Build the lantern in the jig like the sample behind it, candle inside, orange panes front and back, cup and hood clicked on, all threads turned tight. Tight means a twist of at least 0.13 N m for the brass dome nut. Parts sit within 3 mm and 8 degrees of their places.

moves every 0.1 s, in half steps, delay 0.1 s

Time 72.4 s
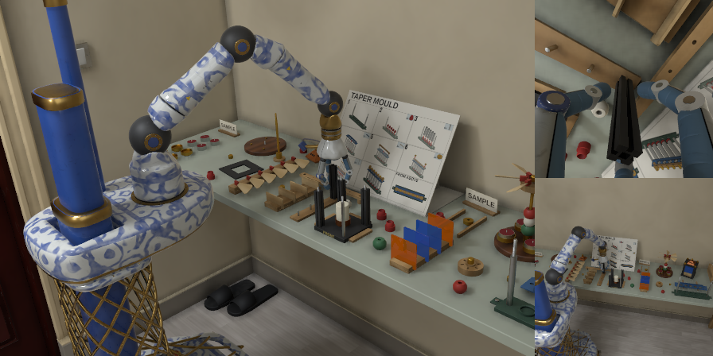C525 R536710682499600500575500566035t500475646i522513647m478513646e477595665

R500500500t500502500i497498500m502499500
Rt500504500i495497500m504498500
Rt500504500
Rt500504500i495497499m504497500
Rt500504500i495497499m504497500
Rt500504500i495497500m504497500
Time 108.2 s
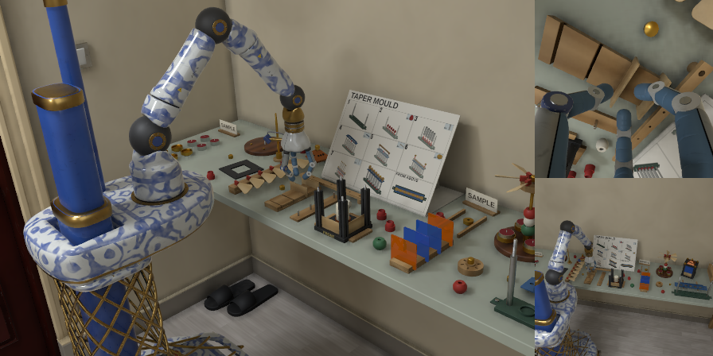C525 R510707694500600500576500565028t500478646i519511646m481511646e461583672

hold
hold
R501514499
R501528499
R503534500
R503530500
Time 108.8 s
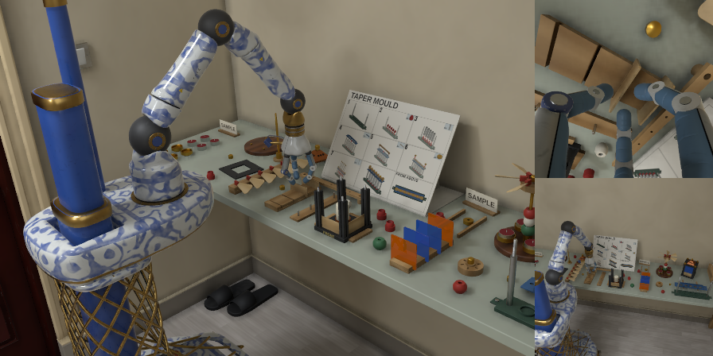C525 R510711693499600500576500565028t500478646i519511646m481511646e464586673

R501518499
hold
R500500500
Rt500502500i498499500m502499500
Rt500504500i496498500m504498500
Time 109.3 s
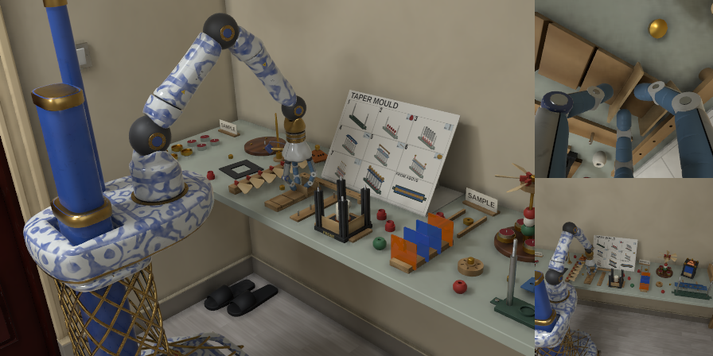C525 R510714693500600500576500565028t500478646i519511646m481511646e465587674

Rt500504500
Rt500504500i496498500m504497500
Rt500504500i496498500m504497500
Rt500504500i496498500m504497500
Rt500504500i496498500m504498500
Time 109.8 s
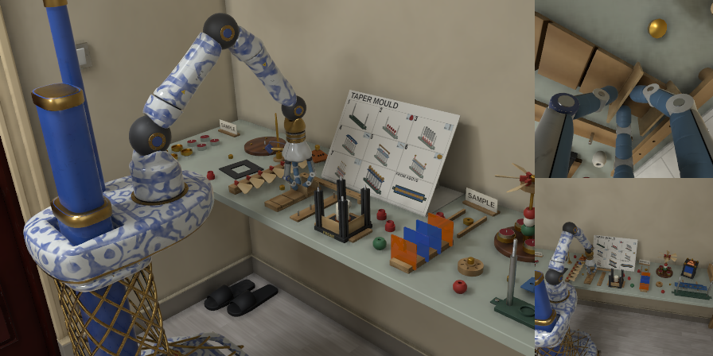C525 R510714693500600500576500565014t500485646i513508647m487507647e465587674

Rt500504500i496497500m505498500
Rt500504500i496497500m505498500
Rt500504500i496497500m505497500
Rt500499500i498499500m505497500
Rt500499500i500500499m505496500
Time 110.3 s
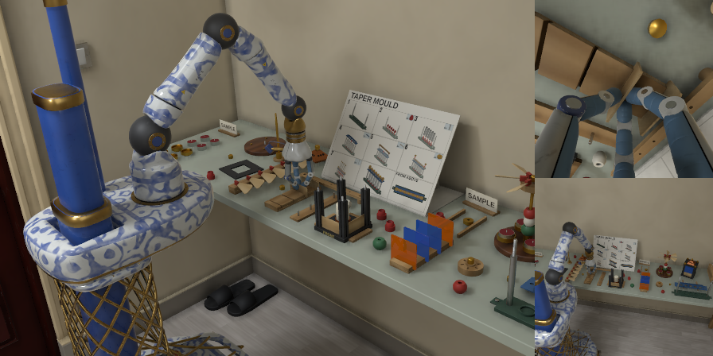C525 R510714693500600500576500565005t500488647i509505647m492505647e465587674

Rt500509496i490494494m509494494
Rt500517491i481489486m518489485
Rt500522487i474485480m524485478
Ri476486481
Rm523486480
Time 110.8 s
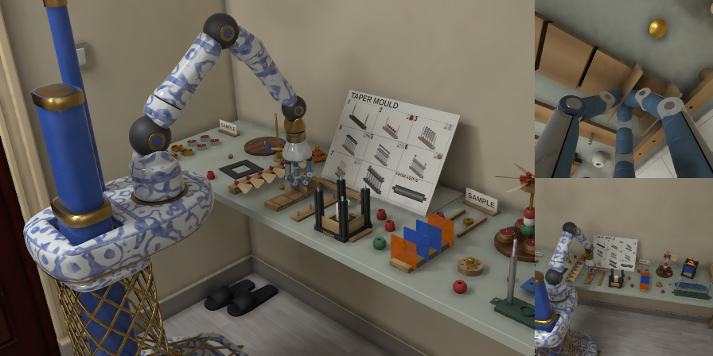C525 R510714693500600500576500565000t500490646i506504645m495504646e465587674

hold
hold
R501490499498500504500
R503478500497500505500
R503460500
R500442500499500501500e469474495
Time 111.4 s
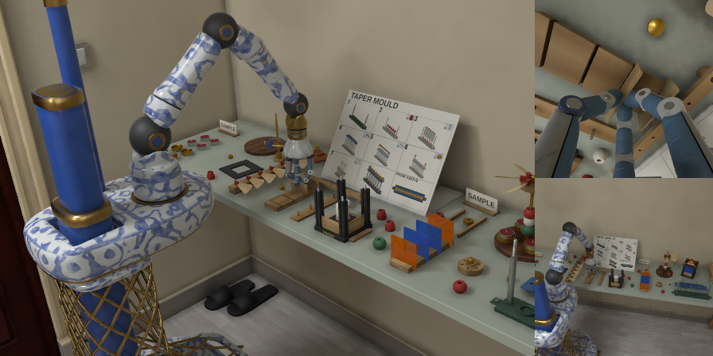C525 R511710693497600499576503565000t500490646i506504645m495504646e464585673

R499416499
R500400497499502501500
R506396486500514500500
R512408471500532500500
R521432449500554500500
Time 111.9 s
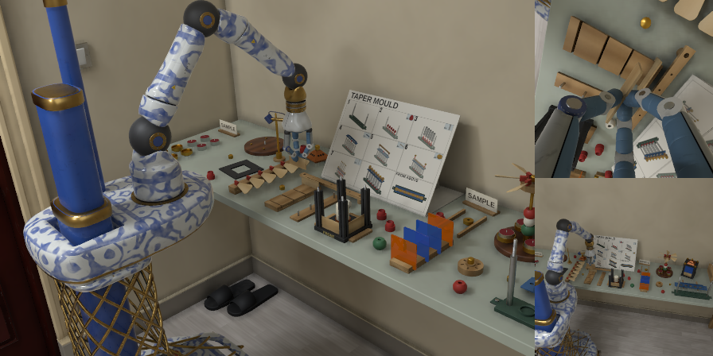C525 R512686690497600499583503556000t500490646i506504645m495504646e452575667

R528458429500574500500
R535480416499590501500
R537492409499600501500
R538498404500602500500
R537500406500600500500
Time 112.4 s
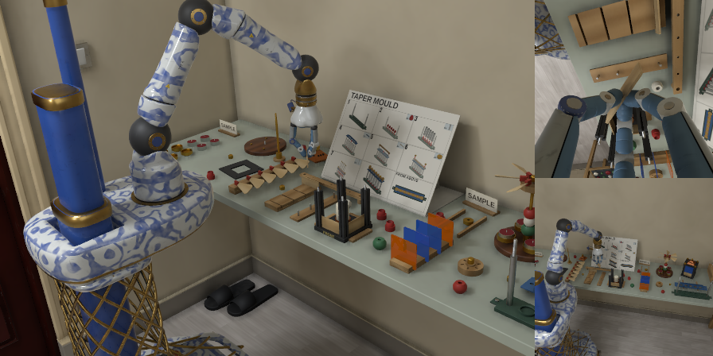C525 R520680669497600502597503478000t500490646i506504645m495504646e453574662

R533500417500588500500
R527500434499572501500
R518498451499552501500
R512500468500534500500
R507500483499518499500
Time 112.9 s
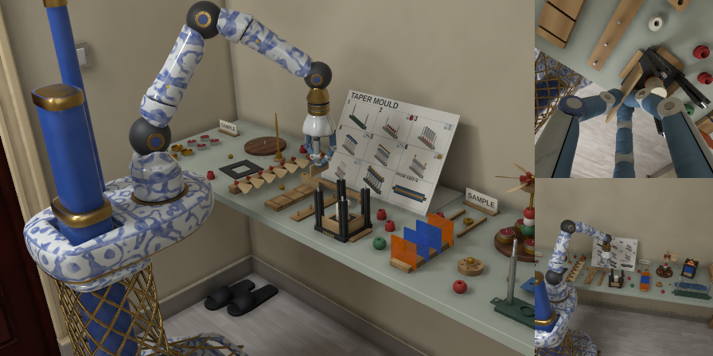C525 R526680652497600503568504427000t500490646i506504645m495504646e458576660

hold
hold
hold
R508502491
R517504483
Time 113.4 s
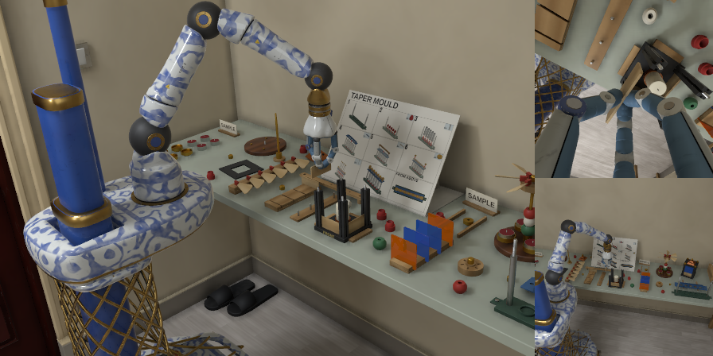C525 R527680651498600502566503425000t500490646i506504645m495504646e458577660

R523510474
R524514473
R517518480499500501500
R508520491
R503514497
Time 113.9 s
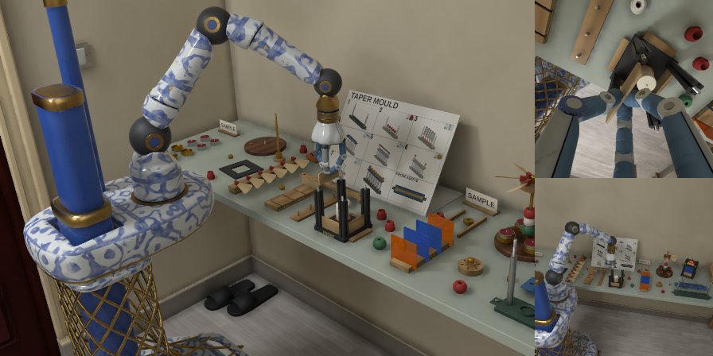C525 R531684646497600502566504425000t500490646i506504645m495504646e464581659

hold
hold
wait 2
R500500500500502500500
R500502500
hold
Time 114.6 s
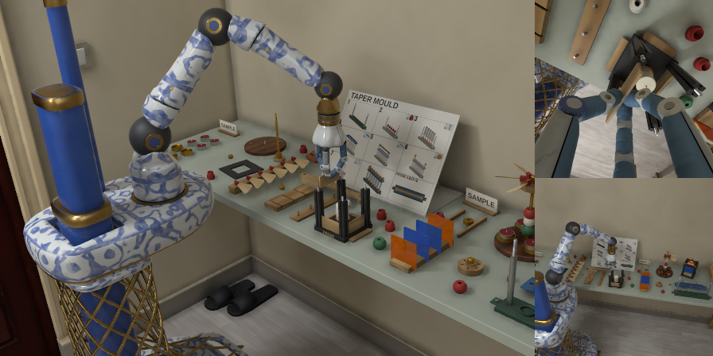C525 R531684645497600502565503424000t500490646i506504645m495504646e465581659

hold
hold
R499506501
R499512501
R500514500
R500512500
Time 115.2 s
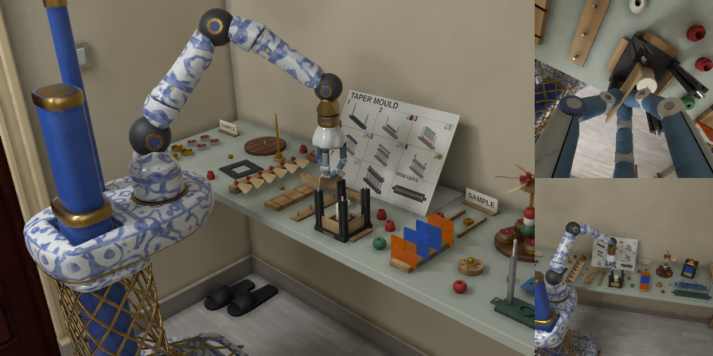C525 R531686646497600502565503424000t500491646i505504645m495504646e465582659

R500510500
hold
hold
hold
R499488499
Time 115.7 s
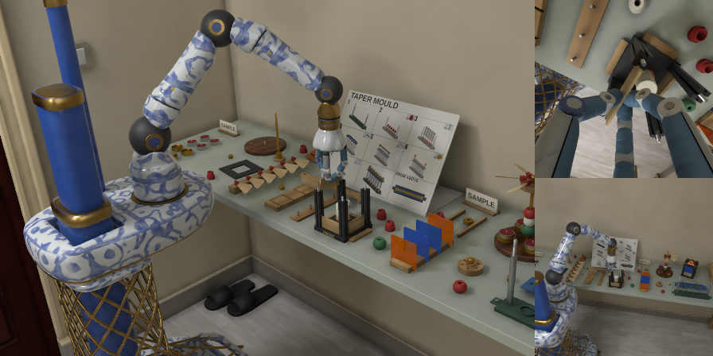C525 R532688646497600502565503424000t500491646i506504645m495504646e466582660

R499474499
R497464500
R494462505
R485472516
R476486527
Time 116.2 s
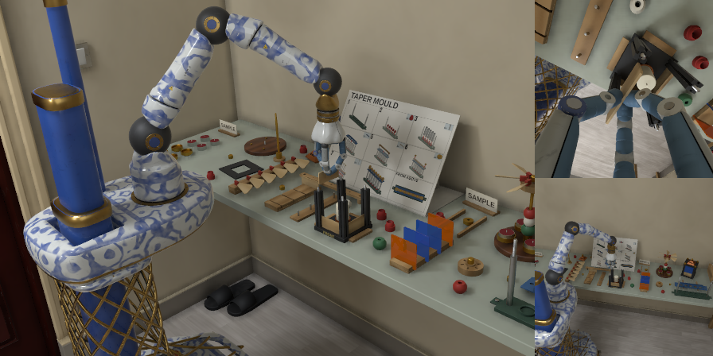C525 R530680646497600502565503424000t500491646i505504645m495504646e461579659

R474496528
R479500524
R488500513
hold
hold
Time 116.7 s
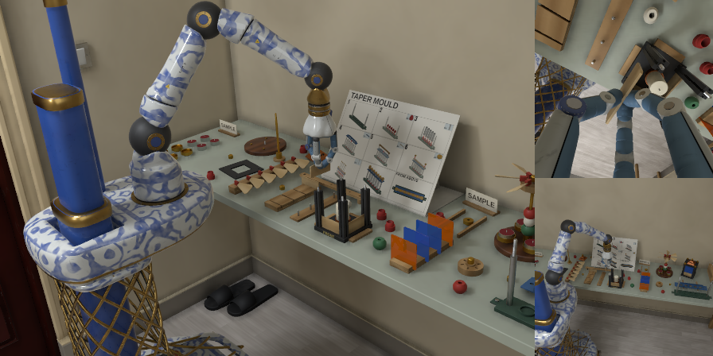C525 R525679652497600502565503424000t500491646i505504645m495504646e457576661

hold
R509502492501500499500
R518506481503500497500
R524510470504500496500
R526512469504500496500
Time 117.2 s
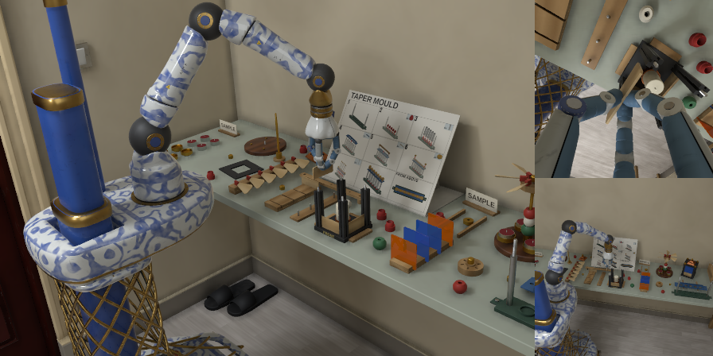C525 R529681649499600504565504424000t500491646i505504645m495504646e460578659

R520518477503500495500
R509522489
R502516496
R500506500500500500500
hold
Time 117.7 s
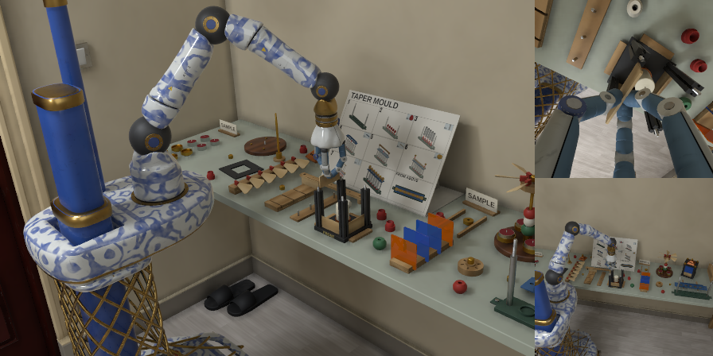C525 R531685646501600505565503424000t500491646i505504645m495504646e463580658

hold
R500504500
R500510500
R500514500
R500514500
hold
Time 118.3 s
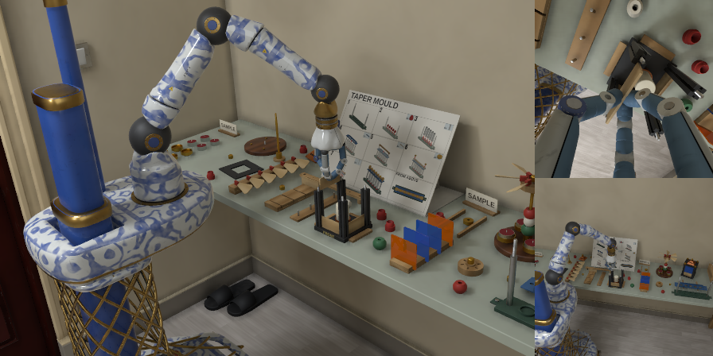C525 R531687645501600505565503424000t500491646i505504645m495504646e464580658

hold
R501502501
hold
R501500501
R501488501
R501476501
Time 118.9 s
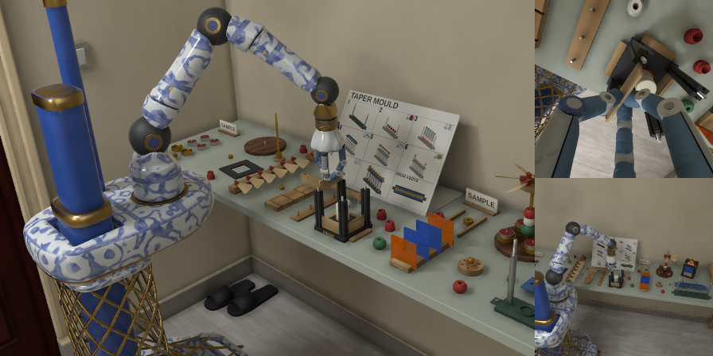C525 R531686645501600505565503424000t500491646i505504645m495504646e464580658

R499464501
R496462504
R485474516
R474488528
R473496530
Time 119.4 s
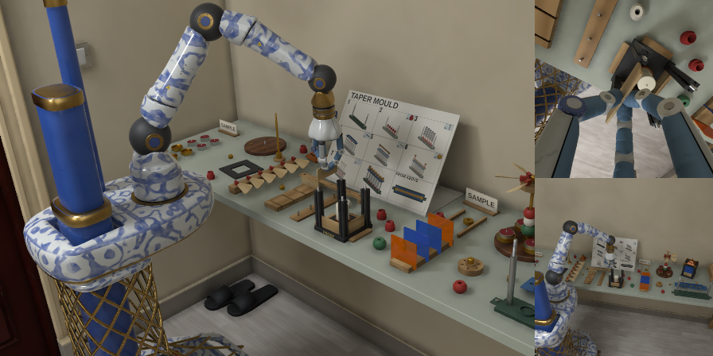C525 R528679649501600505565503424000t500491646i505504645m495504646e458576658

R479498524
R488500513
hold
hold
hold
R510502491500500503500
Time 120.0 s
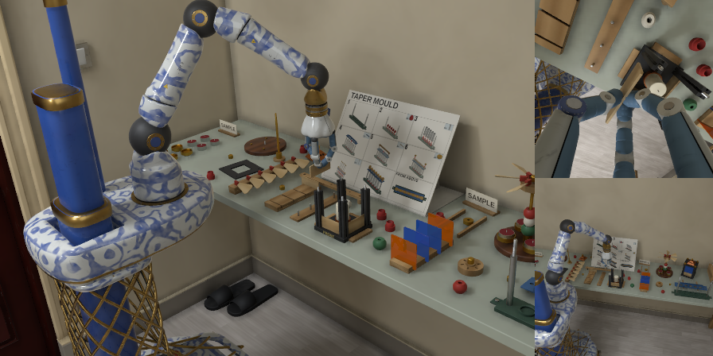C525 R525679652501600505565503424000t500491646i505504645m495504646e456575659

R520504480498500504500
R527510470497498503500
R529514469497498503500
R520520480497500503500
R510524491
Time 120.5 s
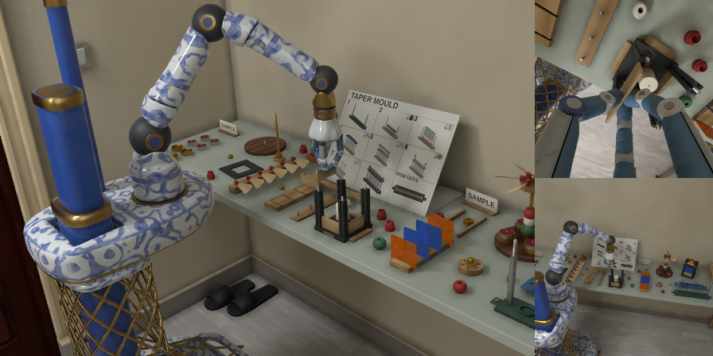C525 R531681646498600503566504425000t500491646i505504645m495504646e463580658

R503516497
hold
hold
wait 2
R500502500
hold
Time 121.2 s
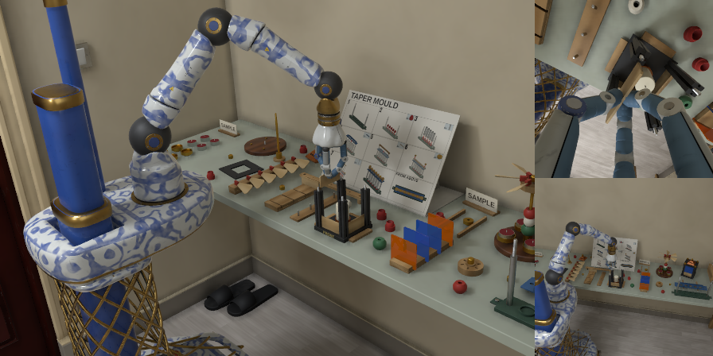C525 R532684645498600503566504425000t500491646i505504645m495504646e465581659

hold
hold
R499504501
R499510501
R500514500
R501514499
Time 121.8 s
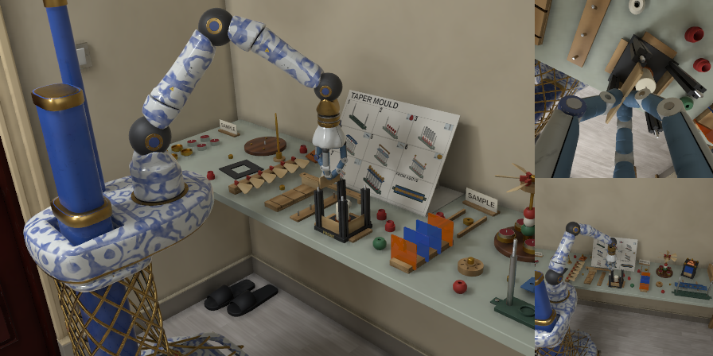C525 R531686646498600503566504425000t500491646i505504645m495504646e465581659

hold
hold
hold
R500512500
R500528500
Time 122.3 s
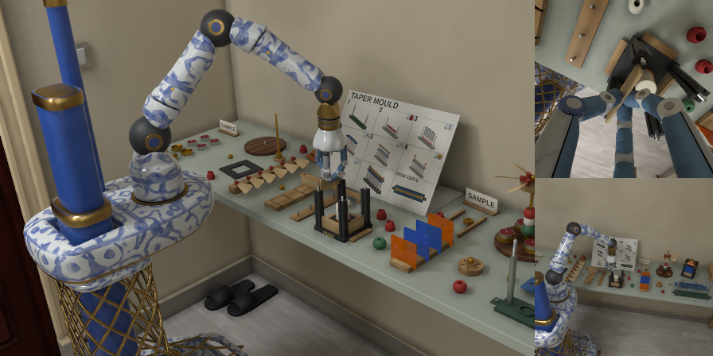C525 R532688645498600503566504425000t500491646i505504645m495504646e466582659

R500548500
R500560500
R500568500
R500568500
R500560500
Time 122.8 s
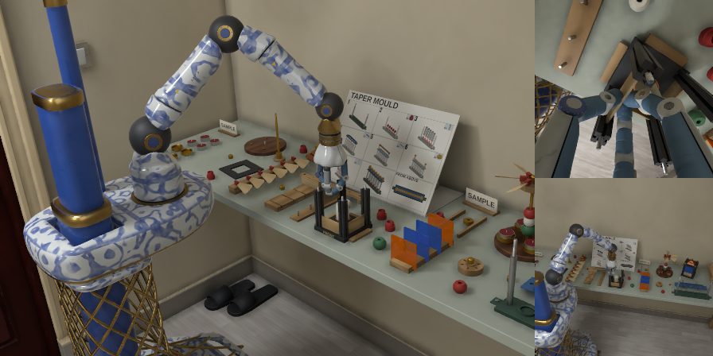C525 R532702645497600503566504425000t500491646i505504645m495504646e473589659

R500548500
R499534501
R499522501t500515491i482489487m518489486
R500510500t500505497i494496496m507496496
Rt500499500i501500500m499500500
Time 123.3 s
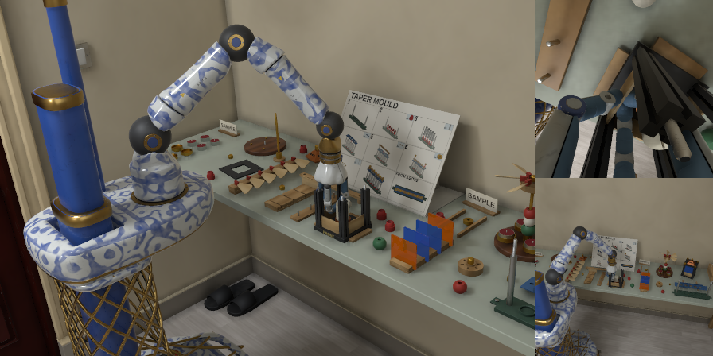C525 R531712646497600503566504425000t500490646i505504645m495504646e477593660

Rt500499500i501501500m499501500
R500500500t500499500i501501500m499501500
Rt500498499i501501499m499501499
Rt500497499i502501499m498501499
Ri502501500
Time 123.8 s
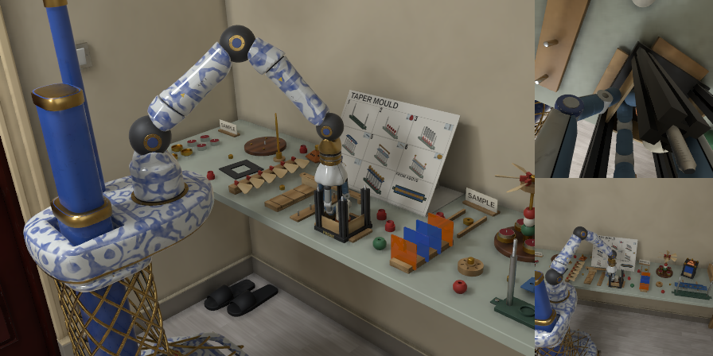C525 R532713645498600503566504425005t500487646i508506645m492506646e477593659

Ri503501501m496502501
Rt500500501i504501501m496502501
Rt500500501i504501501m496501501
Ri503501501
hold
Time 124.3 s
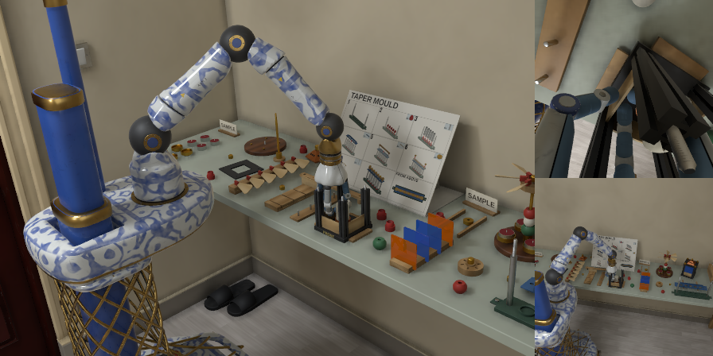C525 R532712645498600503566504425013t500485646i512507646m487508647e477593659

hold
R500484500
R500468500
R500446500
R500426500
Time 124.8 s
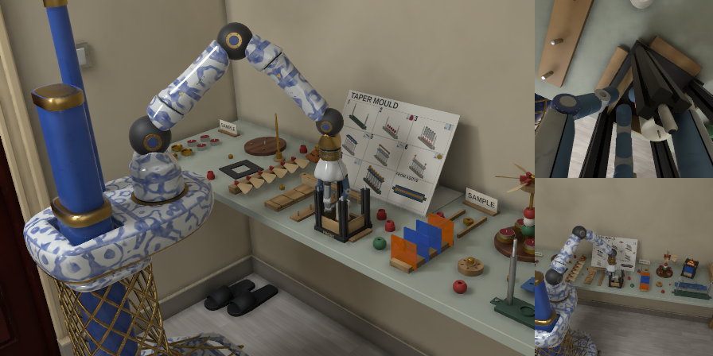C525 R532706645498600503566504425014t500485646i513508646m487507647e474590659

R500406500
R499400501t500497500i503501500m497502500
R497412508500494500500t500493500i506503500m494504500
R495434521500484500500
R492462539500468500500m496502500
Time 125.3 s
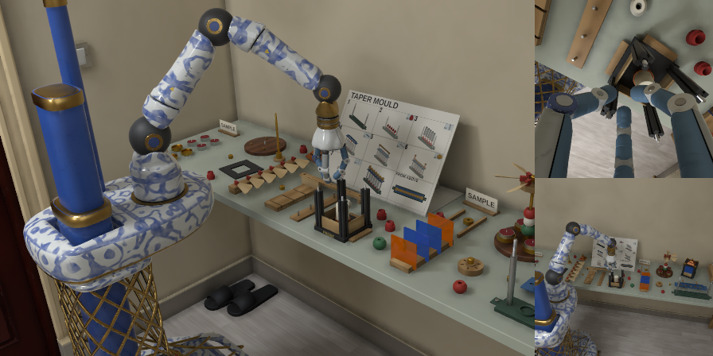C525 R531683647498600503570503428024t500479646i517510646m483510647e463580659

R487488557500454500500
R481510578500438500500
R477522595499426499500
R474530609500414497500
R470532617500406497500
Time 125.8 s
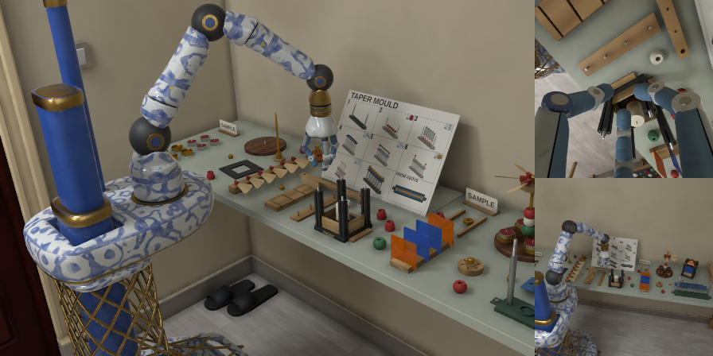C525 R526686669498600501598502480028t500478646i519511646m481511647e460579664

R470534620500404497500
R470534617500408500500
R474536600500420500500
R480540580501436499500
R485552556501454499500
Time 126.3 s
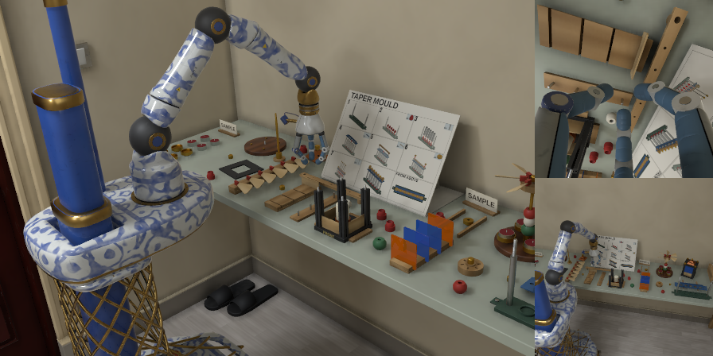C525 R520695697499600500584501554028t500478646i519511646m481511647e462583672

R491562535500472500500
R498554515500488500500
R498536504
R499518499501500499500
hold
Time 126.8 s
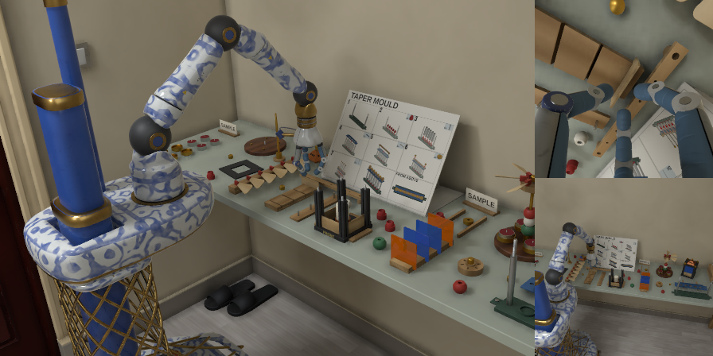C525 R519707702499600500576501565028t500478646i519511646m481511647e466589676

hold
hold
hold
R503512500
R504526502
R504532502
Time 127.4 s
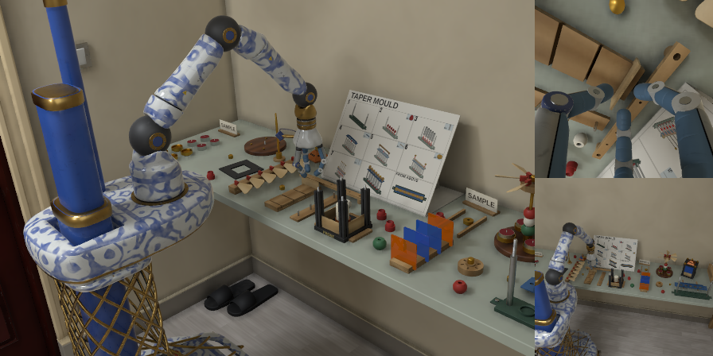C525 R519709702499600500576500565028t500478646i519511646m481511647e468591676

R503530500
R500518500
hold
hold
Rt500502500i498499500m503499500
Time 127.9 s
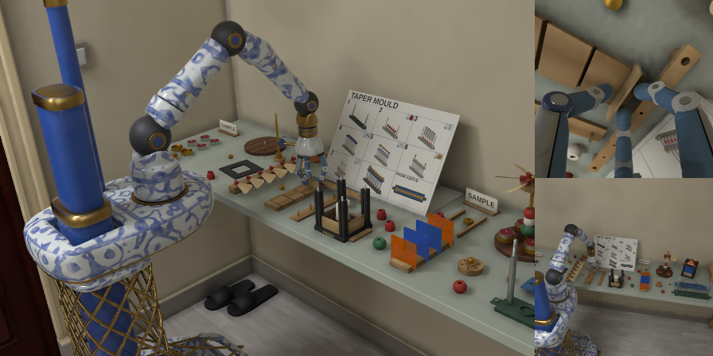C525 R520714702500600500576500565028t500478646i519511646m481511647e469593677

Rt500504500i496498500m505497500
Rt500504500
Rt500504500i496498500m505497500
Rt500504500i496498500m505497500
Rt500504500i496498500m505497500
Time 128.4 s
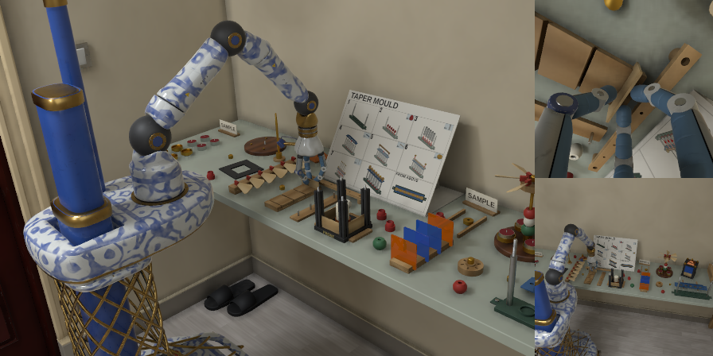C525 R520714702500600500576500565016t500484646i514508646m487507647e469593677

Rt500504500i496498500m505497500
Rt500504500i496498500m505497499
Rt500504500i496498500m505497499
Rt500505500i496497500m503498500
Rt500499500i496497500m500499500
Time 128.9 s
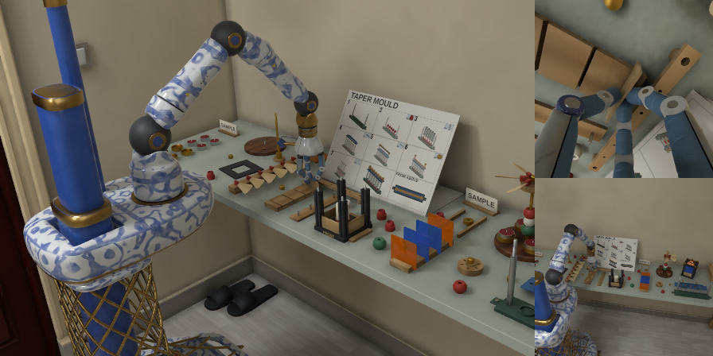C525 R520714702500600500576500565004t500489647i509505647m493505647e469593677

Ri495497500
Rt500505498i495497497m506496497
Rt500515493i486492490m516491490
Rt500522488i479487482m524486481
Rt500522486i476485479m526484478
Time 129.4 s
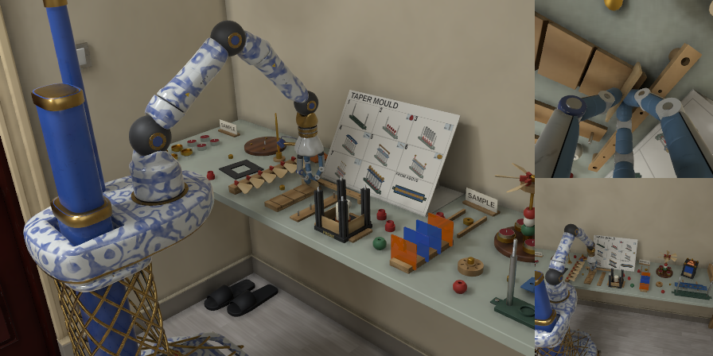C525 R520714702500600500576500565000t500490646i506504646m494504646e469593677

Rt500521487m525485479
hold
hold
R500492500497500503500
R501482501494500505500
R501470501
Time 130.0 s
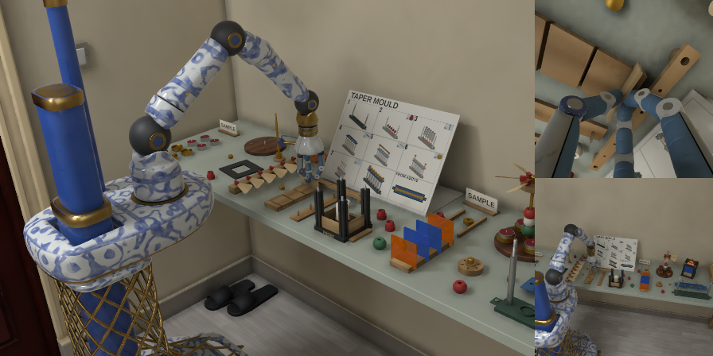C525 R520712702498600498576503565000t500491646i505504646m495504646e469593678

R501456501
R500438497500502500500
R503424495500510500500
R509428484499528499500
R520440471499548499500
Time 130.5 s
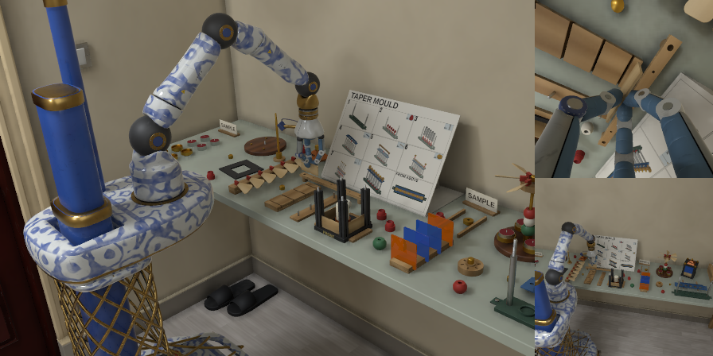C525 R521696700498600497582503557000t500491646i505504646m495504646e463585675

R529454458499572499500
R534466448500588497500
R537472446500596497500
R537474446500596497500
R539474444500596497500
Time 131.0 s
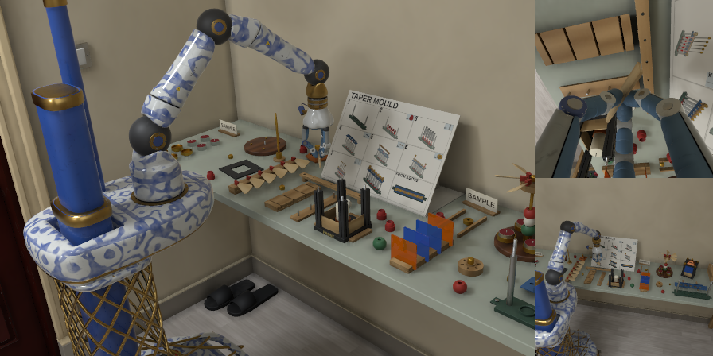C525 R529687687498600499599502483000t500491646i505504646m495504646e462584672

R536474444500596497500e504504504
R536474444501598499500
R536474447501596499500
R539474444501598499500
R536474444501596499500
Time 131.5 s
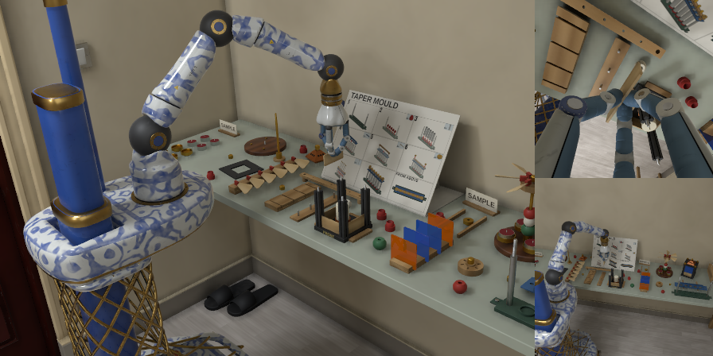C525 R539680672499600501548501413000t500491646i505504646m495504646e464585672

R536474444501598499500
R536472444501598499500
R537472446503596500500
R536476447503594500500
R534482451503588500500
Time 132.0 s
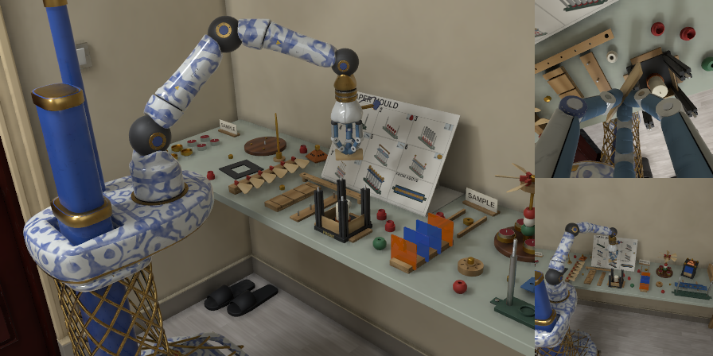C525 R548673657501600503462503407000t500491646i505504646m495504646e470590670

R529492458503576500500
R522514467501558501500
R513534478500538500500
R506540489500520500500
R502532496
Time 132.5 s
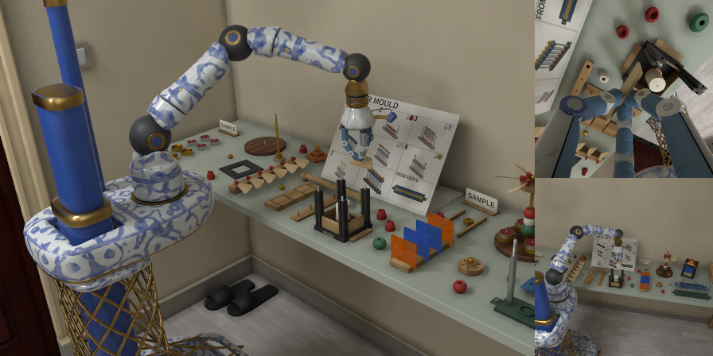C525 R553677650501600503424503435000t500491646i505504646m495504646e476596669

R501518499
hold
hold
hold
R491502492
R480504483
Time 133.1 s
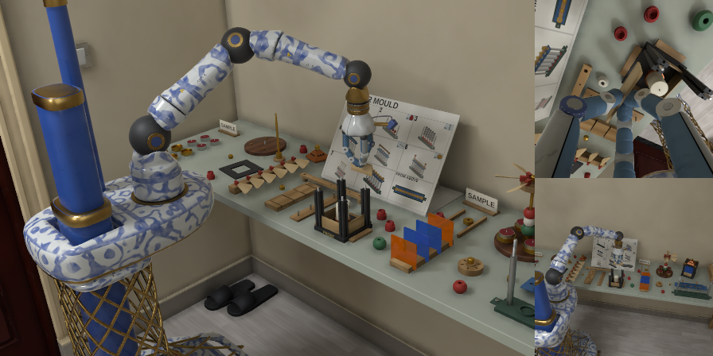C525 R553680650501600503424503435000t500491646i505504646m495504646e476596669

R472506477
R469510474
R478518482
R489520491
R497514497
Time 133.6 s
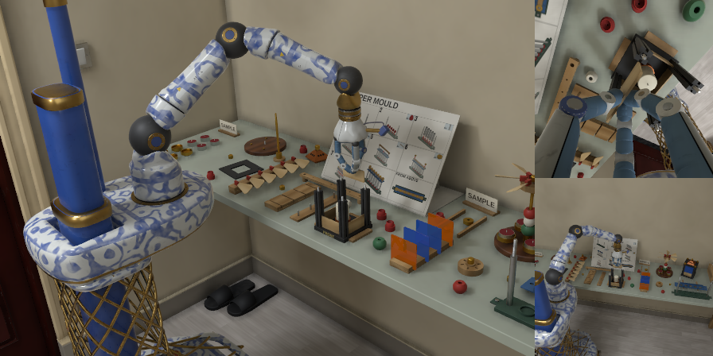C525 R547683645502600504424504435000t500491646i505504646m495504646e474593669

R499504499
hold
R500500500
hold
R500500500500502500500
R500500500500504500500
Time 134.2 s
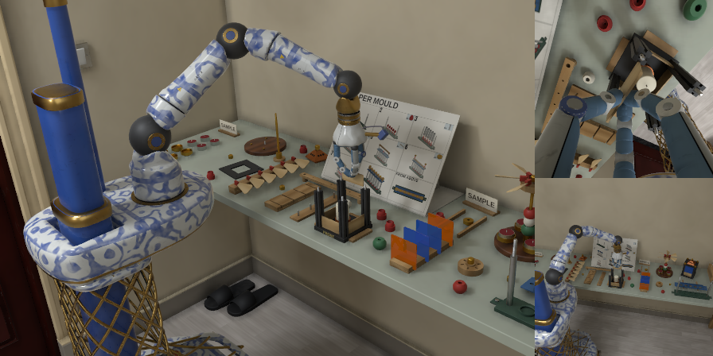C525 R546684644501600503424503435000t500491646i505504646m495504646e474593669

hold
hold
R501500499
hold
R500502500
R499506501
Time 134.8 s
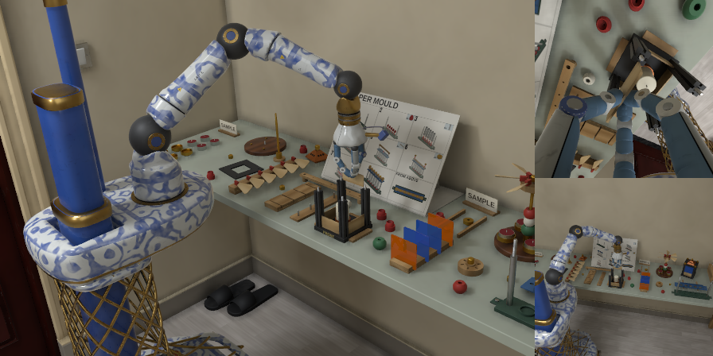C525 R547684644501600503423503436000t500491646i505504646m495504646e474593669

R500512500
R500514500
R500514500
hold
hold
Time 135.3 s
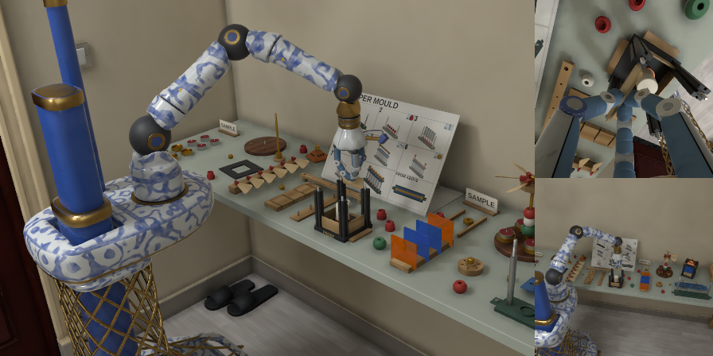C525 R546688644501600503423503436000t500491646i505504646m495504646e475594669

R500500500
hold
R500502500
R500512500
R500528500
R500546500
R500560500
